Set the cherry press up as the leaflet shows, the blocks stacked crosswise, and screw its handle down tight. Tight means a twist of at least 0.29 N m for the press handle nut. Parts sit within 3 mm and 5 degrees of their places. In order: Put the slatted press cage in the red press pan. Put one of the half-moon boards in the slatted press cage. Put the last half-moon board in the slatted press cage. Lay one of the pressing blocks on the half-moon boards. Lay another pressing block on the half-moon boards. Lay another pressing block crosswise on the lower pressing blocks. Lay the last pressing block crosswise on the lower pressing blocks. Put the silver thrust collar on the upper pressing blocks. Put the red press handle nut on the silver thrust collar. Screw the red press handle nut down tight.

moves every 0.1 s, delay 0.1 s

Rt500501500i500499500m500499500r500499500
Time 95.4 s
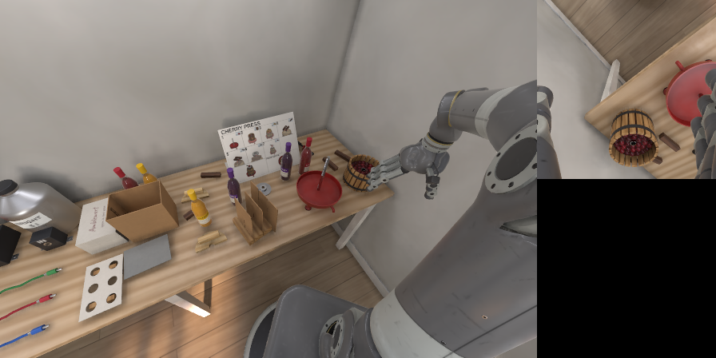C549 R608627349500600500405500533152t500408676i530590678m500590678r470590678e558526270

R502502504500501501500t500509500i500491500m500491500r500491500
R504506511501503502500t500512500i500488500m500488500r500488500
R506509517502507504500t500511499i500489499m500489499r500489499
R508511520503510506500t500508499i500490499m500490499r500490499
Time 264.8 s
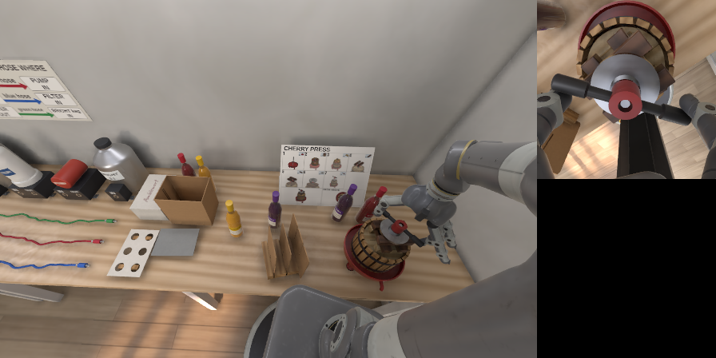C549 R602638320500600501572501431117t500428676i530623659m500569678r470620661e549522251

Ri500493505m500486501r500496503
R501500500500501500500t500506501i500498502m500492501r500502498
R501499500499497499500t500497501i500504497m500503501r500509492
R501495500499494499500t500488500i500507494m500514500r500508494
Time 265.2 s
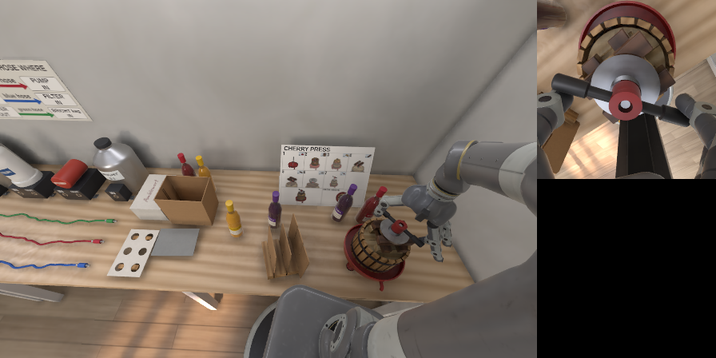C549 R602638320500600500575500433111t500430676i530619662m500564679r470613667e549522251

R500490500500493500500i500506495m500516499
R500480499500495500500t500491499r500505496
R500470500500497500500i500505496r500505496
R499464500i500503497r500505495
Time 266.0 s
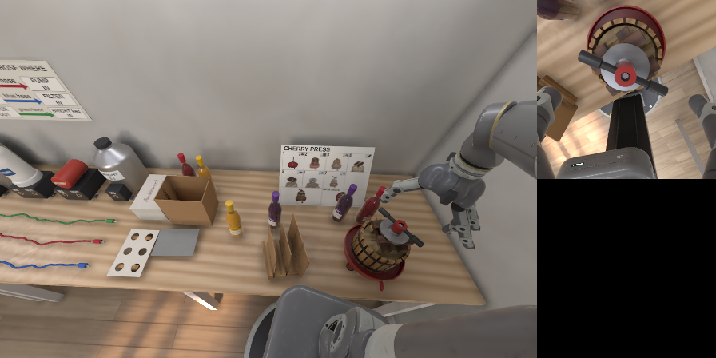C549 R602615320500600501580500440140t500417676i530625657m500580678r470622659e544522243

Rr500504496
Rr500502498
hold
hold
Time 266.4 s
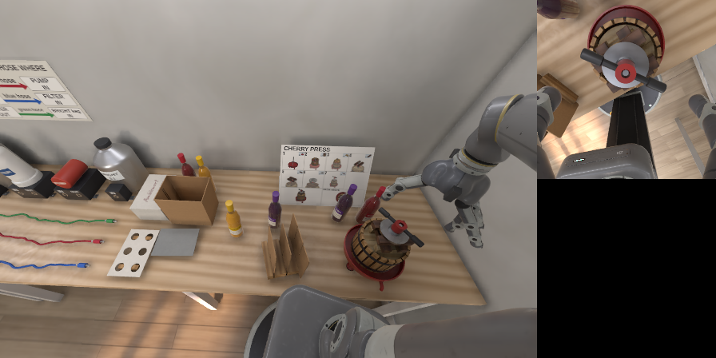C549 R602615320500600500580500440140t500417676i530625657m500580678r470625657e544522243

hold
hold
hold
hold
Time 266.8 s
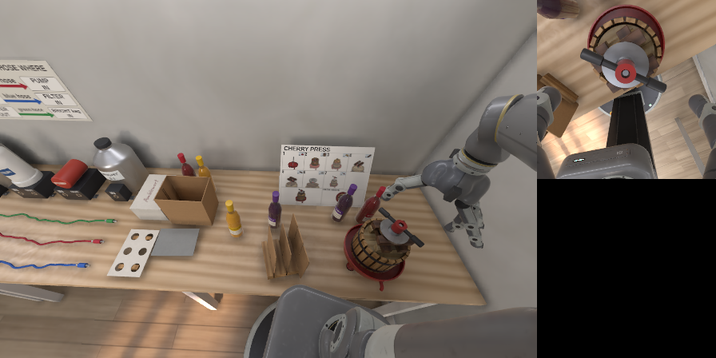C549 R602615320500600500580500440140t500417676i530625657m500580678r470625657e544522243

hold
hold
hold
hold
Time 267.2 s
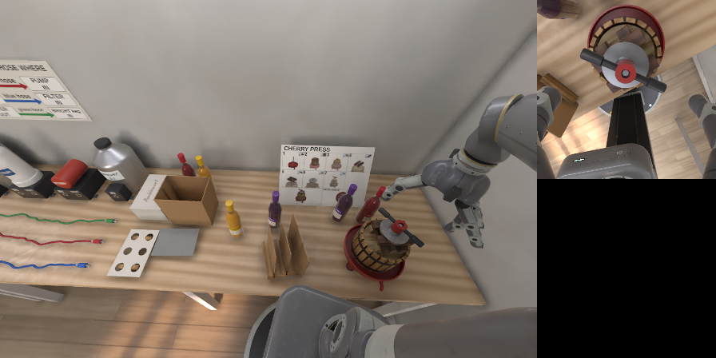C549 R602615320500600500580500440140t500417676i530625657m500580678r470625657e544522243

done
